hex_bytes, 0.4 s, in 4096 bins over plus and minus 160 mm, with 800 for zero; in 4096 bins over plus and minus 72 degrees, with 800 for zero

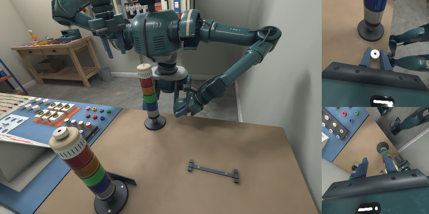R -192 148 579, 1 100 1, 76 -1 65, 44. L 27 443 532, -71 67 21, 28 0 96, 25. Base. Camera 500, -8 60 80, 99 13 0

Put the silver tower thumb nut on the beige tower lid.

80080080080080080098EC007C05C784E8087BCD0E800800800
